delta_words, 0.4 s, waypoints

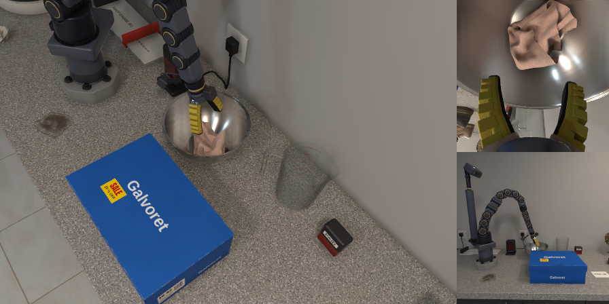R 3 702 605, 30 93 -18, 52 0 85, 65. Camera 1733, 6 81 58, 100 -8 0

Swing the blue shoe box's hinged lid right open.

R left 6 up 13 near 7 tipaway 1 tipright 1 close 1
